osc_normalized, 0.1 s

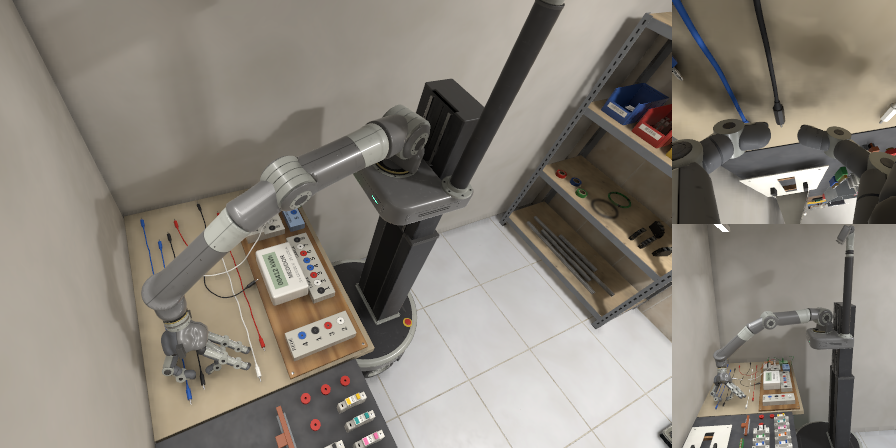R 735 281 890, -7 48 -87, -98 13 16, 25, tips 0 -25 157, 30 125 157, 0 23 160, -30 124 157. Base. Camera 639 679 1952, -34 -55 -76, -91 40 11

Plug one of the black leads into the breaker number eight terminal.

[0.003, -0.005, -0.039, 0.000, 0.000, 0.000, 0.67, 0.000, 0.000, 0.000, 0.000, 0.000, 0.000, 0.000, 0.000, 0.000, 0.000, 0.000, 0.000, 0.000, 0.000, 0.000]
